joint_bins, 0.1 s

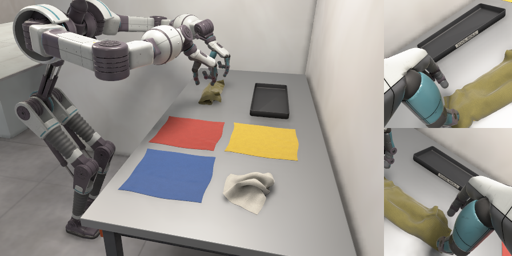R joints 116 31 -88 111 55 -73 77, 721 74 965, -5 14 -99, 98 18 -3, 31, tips 21 23 153, 22 94 155, 8 54 93. L joints 98 66 -68 109 68 -63 38, 745 315 944, -6 -11 -99, -99 14 4, 32, tips 21 -22 153, 21 -95 154, 9 -54 93. Torso joints 403. Base. Camera 1013 -1356 1435, -22 87 -44, 97 24 0

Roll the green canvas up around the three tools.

128 126 128 129 123 124 138 77 128 126 128 128 130 128 128 128 128 127 130 131 134 122 127 140 81 128 129 128 128 127 128 128 128 128 128 128 128 128
